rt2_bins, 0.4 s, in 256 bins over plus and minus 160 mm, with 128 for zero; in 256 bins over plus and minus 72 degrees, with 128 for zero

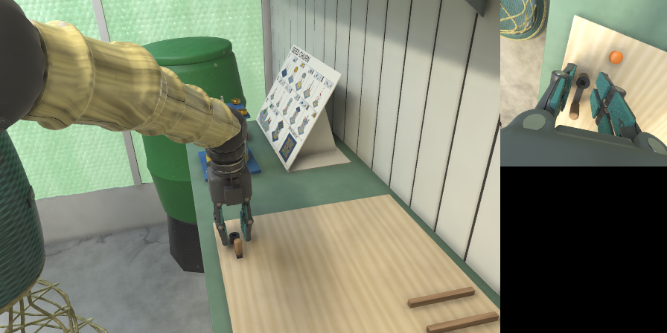R 609 -236 41, 0 0 -100, 99 -12 0, 35. Base. Camera 445 -900 555, 26 84 -47, 94 -33 -6

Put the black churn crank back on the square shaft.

0 128 127 122 128 128 128 175 128 128 128
